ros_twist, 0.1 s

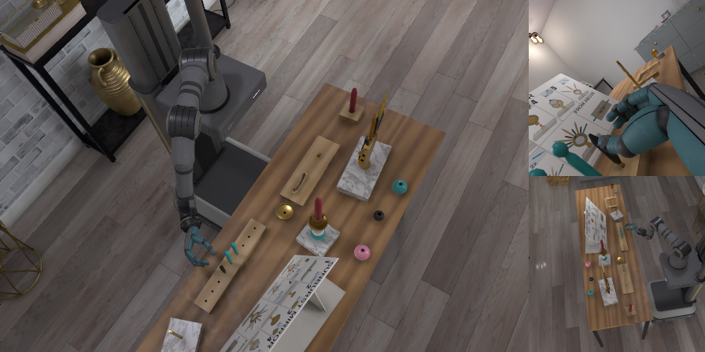R 383 -453 837, 100 -3 -1, -3 -100 0, 19, tips 13 23 105, 20 55 106, 5 55 105. Base. Camera 851 -629 2103, -33 34 -88, 83 55 -10

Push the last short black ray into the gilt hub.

twist: {linear: {x: 0.049, y: -0.009, z: -0.031}, angular: {x: 0.00, y: 0.00, z: 0.00}}
gripper: {position: 0.020}
thumb: {thumb_x: 0.000, thumb_y: 0.000, thumb_z: 0.000}
index: {index_x: 0.000, index_y: 0.000, index_z: 0.000}
middle: {middle_x: 0.000, middle_y: 0.000, middle_z: 0.000}
cmd_vel: {linear: {x: 0.000, y: 0.000}, angular: {z: 0.00}}
